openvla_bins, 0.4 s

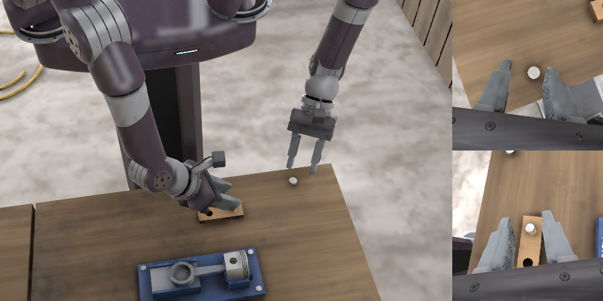R 5 94 1200, 62 25 74, 41 70 -58, 36. L 167 33 1274, -20 94 26, -94 -26 22, 40. Base. Camera 1052, 0 -64 -77

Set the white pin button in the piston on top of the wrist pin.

134 136 141 128 128 128 97 128 128 128 128 128 128 110 128 128 128
